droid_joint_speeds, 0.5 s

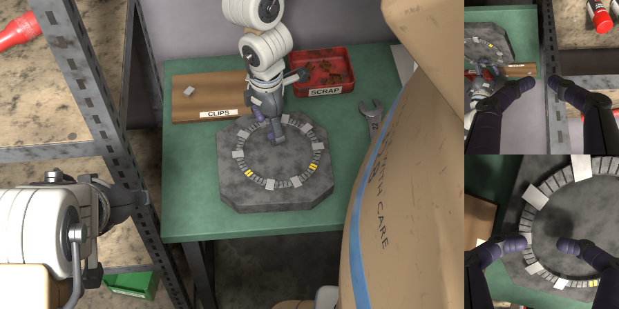R joints 71 56 -107 114 -63 -24 20, 272 -347 44, 1 -1 -100, -56 83 -1, 31, tips 0 -24 131, 0 24 130. L joints 92 14 -83 93 -63 -1 5, 420 -32 289, 15 -54 -83, 97 26 0, 14, tips 0 15 146, 0 -15 147. Torso joints 643. Base. Camera 168 264 896, 15 -53 -83, -98 -19 -6

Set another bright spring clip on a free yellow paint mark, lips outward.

[0.23, 0.20, -0.04, -0.04, -0.06, 0.22, -1.43, 0.75, 0.000, 0.004, -0.008, 0.000, 0.000, 0.000, 0.00, 0.01, 0.00, 0.01, 0.00, 0.00, 0.01, 0.89, 0.000, 0.000, 0.000, 0.000, 0.000, 0.000, -0.001, 0.000, 0.000, 0.000]
